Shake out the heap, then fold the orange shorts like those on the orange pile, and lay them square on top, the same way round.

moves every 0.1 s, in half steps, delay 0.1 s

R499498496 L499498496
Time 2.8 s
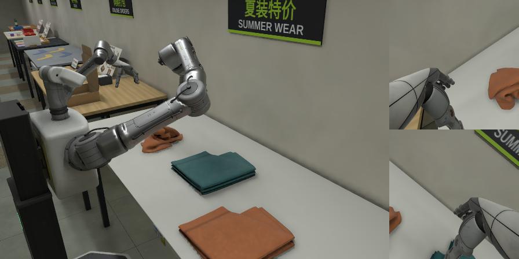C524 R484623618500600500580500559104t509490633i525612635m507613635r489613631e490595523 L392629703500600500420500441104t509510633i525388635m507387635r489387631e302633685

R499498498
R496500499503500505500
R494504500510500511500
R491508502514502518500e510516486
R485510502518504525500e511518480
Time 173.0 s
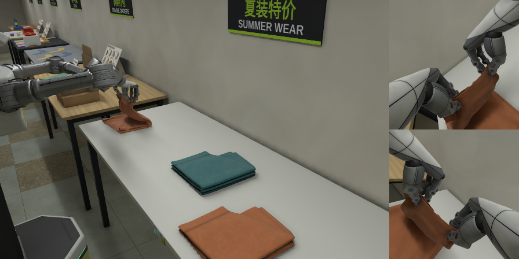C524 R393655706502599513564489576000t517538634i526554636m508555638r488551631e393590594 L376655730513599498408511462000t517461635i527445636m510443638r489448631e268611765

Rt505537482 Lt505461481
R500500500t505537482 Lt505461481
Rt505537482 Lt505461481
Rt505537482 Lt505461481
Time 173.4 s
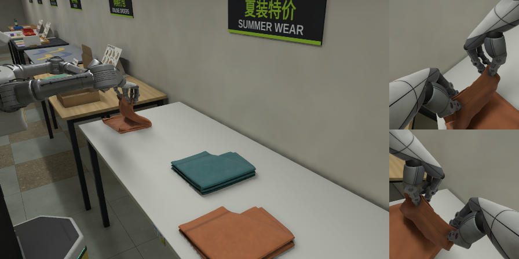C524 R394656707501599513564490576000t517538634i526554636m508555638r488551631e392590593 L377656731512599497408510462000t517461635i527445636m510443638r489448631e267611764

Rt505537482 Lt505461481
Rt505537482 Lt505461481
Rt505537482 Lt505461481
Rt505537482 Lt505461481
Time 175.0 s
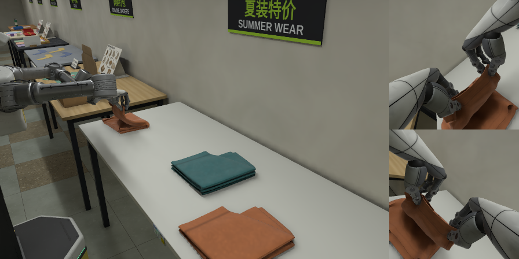C524 R382663698513597519562477575000t517539634i526554636m508556638r488551631e393600588 L364663721522597507410523463000t517461635i527445636m510443638r489448631e261621765

R465532475507500489500t505536483 L466530473508502492500t505462481
R467534475507500489500t505536483 L467534475507502489500t505462481e484540496
R467534477507500489500t505536483 L469536478507500489500t505462481e487540495
R469536478507500489500t505536483 L469536478509500490500t505462481
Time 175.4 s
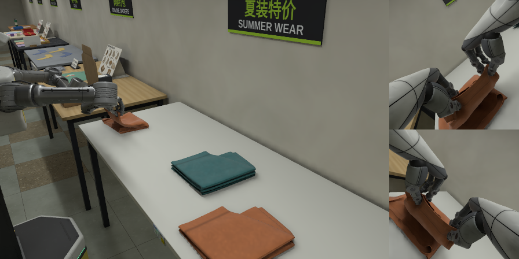C524 R374671692522595524559468574000t517539634i526554636m508556638r488551631e393611587 L357671716530595513412532465000t517460635i527445636m510443638r489448631e258631764

R469538478509500490500t505536483 L469538478509500490500t505462481
R471538478509500490500t505536483e494550500 L471540478507500489500t505462481
R472540479507500489500t505536483e493546502 L471540478507500489500t505462481
R472540480507500487500t505536483e491552502 L472540479509500490500t505462481
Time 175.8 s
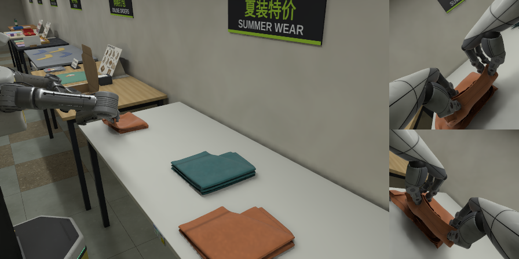C524 R369678688528591529557460572000t517539634i526554636m508556638r488551631e392619587 L352678712536591518415540467000t517460635i527445636m510443638r489448631e255639763

R472544480509500488500t505536483e489556501 L474542481509500490500t505462481
R478540482509500490500t505536483 L477540484507500489500t505462481
R486524490t504536483 L485524488t505462481
Rt504536483 Lt505462481
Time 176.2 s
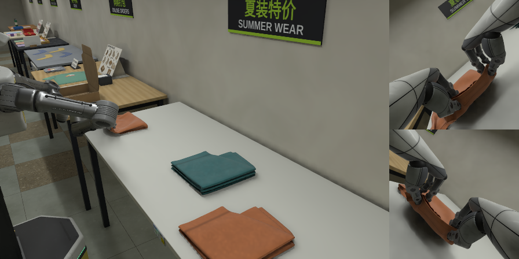C524 R365687685535587534553451569000t517539634i526554636m509556638r488551631e390630587 L347687709543587523418548469000t517460635i527445636m510443638r489448631e252649760

Rt504536483 Lt505462481
Rt504536483 Lt505462481
Rt504536483 Lt505462481
Rt504536483 Lt505462481
Rt504536483 L498496500t505462481
R498496500t504536483 Lt505462481
Rt504536483 Lt505462481
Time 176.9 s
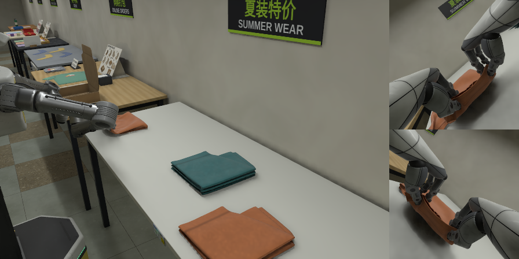C524 R364687685535587534554452569000t517539634i526554636m509556638r488551631e390631587 L347687708543587523418548469000t517460635i527445636m510443638r489448631e251650759

Rt504536483 L498498500t505462481
Rt504536483 Lt505462481
Rt504536483 Lt505462481
R495506497500500498500t504536483 L497504497502500499500t505462481
R491514494503500495500t504536483 L491514494503500495500t505462481
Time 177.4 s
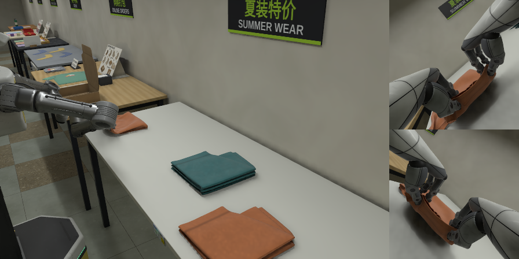C524 R364687685535587534553451569000t517539634i526554636m509556638r488551631e390631587 L347687708543587523418548469000t517460635i527445636m510443638r489448631e251650759

R490520491504500493500t504536483 L487522493504502493500t505462481
R488522491503500495500t504536483 L488524491505502495500t505462481e493514494
R489518493503500497500t504536483 L491516494503500497500t505462481
Rt504536483 Lt505462481
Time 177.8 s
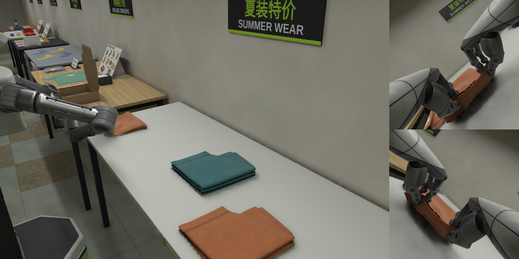C524 R362692684538585537551447568000t517539634i526554636m509556638r488551631e388637587 L345692707546585526420553471000t517460635i527445636m510443638r489448631e249654757

Rt504536483 Lt505462481
Rt504536483 Lt505462481
Rt504536483 Lt505462481
Rt504536483 Lt505462481
Rt503529487i495484492m497489493r500504501 Lt504469486i494517492m496511493r500496501
Rt500509496i498502499m498505497r500516502 Lt500491495i498499498m497497497r500488501
Rt498488500i500519500m499518498r500525500 Lt498512499i499481499m499487497r500477501
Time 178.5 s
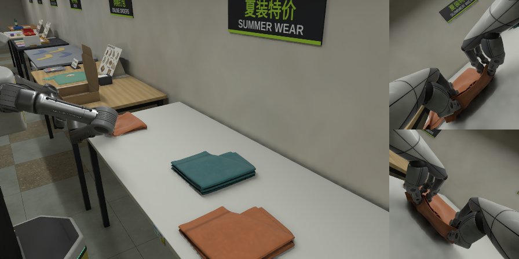C524 R362692684539585537551447568000t517539634i525555636m508556638r488552631e388638587 L345692707546585526420553471000t517460634i526444636m509443638r489448631e249654757

Rt497482501i502522499m500520499r500520500 Lt497519500i500478499m499482499r500477500
Rt497479501i501521499m500518499r500509499 Lt496522501i499479499m499483499
Rt498491500i500509499m500508499r500506499 Lt498510501i499491500m499489500
Rt500498500i500502500 Lt500502500i500499500m500496500
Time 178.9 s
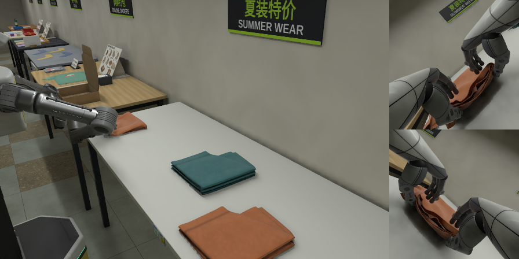C524 R362692684539585537551447568038t514524634i525578635m507577636r488576632e388638587 L345692707547585526420553471037t514476634i525422635m507425635r489422632e249654757

Rt500502500i500499500r500503500
hold
R496498499 L497498497t500499500
hold
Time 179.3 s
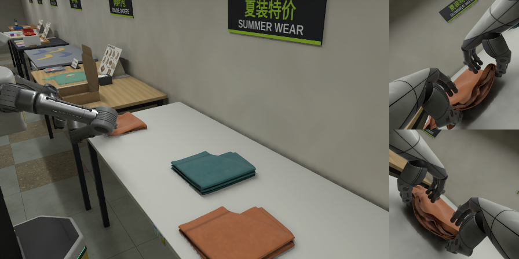C524 R362692684539585537551447568041t514522634i525580635m507580635r488580631e388638587 L345692707546585526420553471042t514478634i525421635m507421635r489421632e249654757

hold
R499496498
hold
L499496498
hold
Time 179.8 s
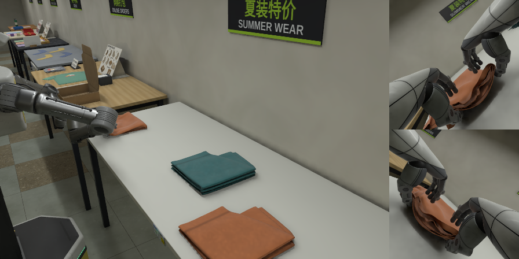C524 R362692684539585537551447568041t514522634i525580635m507580635r488580631e388638587 L345692707546585526420553471041t514478634i525421635m507421635r489421632e249654757

R496498499
L497498497
R486486488 L484486490
R473470477e503492497 L468470481
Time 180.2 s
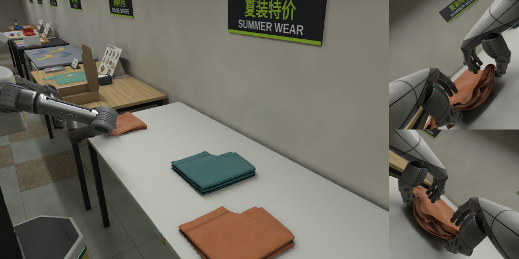C524 R362692684539585537551447568041t514522634i525580635m507580635r488580631e388638587 L345691707547585526420553471041t514478634i525421635m507421635r489421632e249654757

R475460475497500503500e507480496 L471460484499500504500
R491460487494500509500e512466495 L485460494494500509500
R505464497490500514500 L499464506490500514500
R510466501487500517500 L503466511487500517500
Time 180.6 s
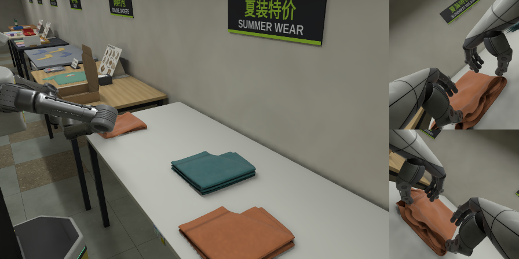C524 R358685680536587535553450569041t514522634i525580635m507580635r488580631e389634586 L340684704544587524419550470041t514478634i525421635m507421635r489421632e249653759

R511466499485500517500 L505468512487500517500e512452518
R511466499487500517500 L503466511487500517500
R514466502487500517500 L505464512487500517500
R516466504488500515500 L507466514487500517500
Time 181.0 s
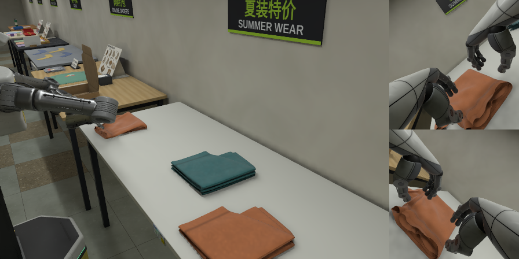C524 R360678679524593526558464573041t514522634i525580635m507580635r488580631e392623583 L341678706533593515413536466041t514478634i525421635m507421635r489421632e251643762

R517464506488500515500e508436492 L510464517490500516500
R519462507490500514500e506436493 L510462519490500514500
R524460510493500513500 L515460522491500512500
R530460514491500510500 L518460525491500510500e503442511
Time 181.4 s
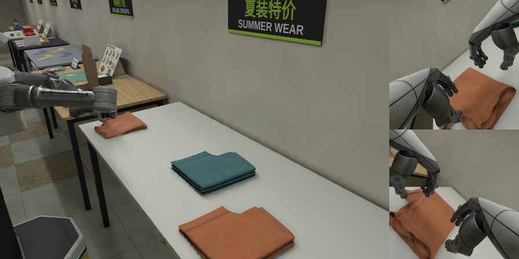C524 R364672681513597518562478575041t514522634i525580635m507580635r488580631e393611582 L342671710521597507410522464041t514478634i525421635m507421635r489421632e252633766

R535456517491500510500 L525458533493500511500e501438511
R538458520493500513500 L528460536493500511500
R544460523493500513500 L531460539491500510500
R549458527491500510500 L537456542491500510500
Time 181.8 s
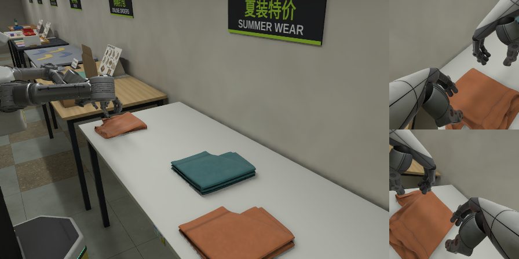C524 R371664684505599512563488577041t514522634i525580635m507580635r488580631e393599580 L347664716513599501408512463041t514478634i525421635m507421635r489421632e253621768

R552456530491500510500 L540456547491498510500
R554456532493500511500 L540456547491498510500
R537466524496500507500 L528468534494500507500
R515484508 L511484513
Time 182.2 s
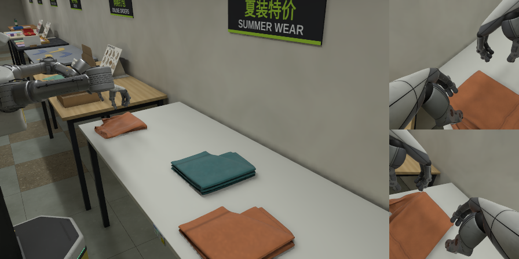C524 R382655690496600505564499577041t514522634i525580635m507580635r488580631e392589582 L355655726504600494408502462041t514478634i525421635m507421635r489421632e255612769

hold
hold
hold
R498498500500500500500
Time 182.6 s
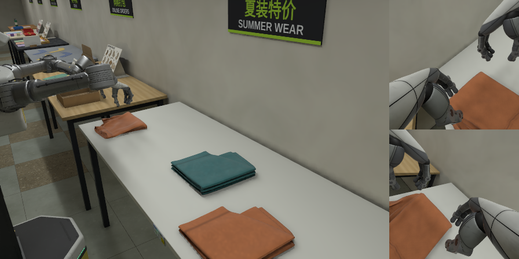C524 R384653691495600505564500577041t514522634i525580635m507580635r488580631e392588583 L357653727503600493408500462041t514478634i525421635m507421635r489421632e255610769

L500500500
R498498500 L500502500
hold
hold
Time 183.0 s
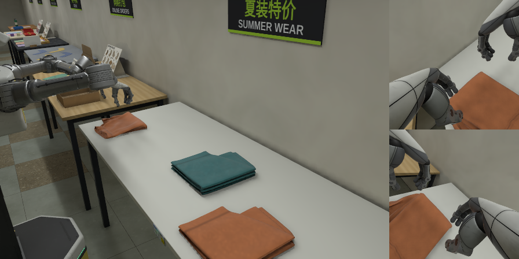C524 R384653692495600504564500577041t514522634i525580635m507580635r488580631e392588583 L357654728503600493408500462041t514478634i525421635m507421635r489421632e255610769

R516510517498502501500t500499500i500501500m500501500r500501500e500500525 L513506524501496504500t500501500i500499500m500499500r500498500
R534520536495504503500t499495500i500504500m500504500r500505500e499504545 L526516550500492506500t499505500i500495500m500495500r500495500
R542526546495506503500t499492500i500508501m500508501r500508500 L534524560499492506500t499508500i500492500m500492500r500492500
R541530543496506501500t499492500i500508501m500508501r500508500 L533528558499492504500t499508500i500492500m500492500r500492500
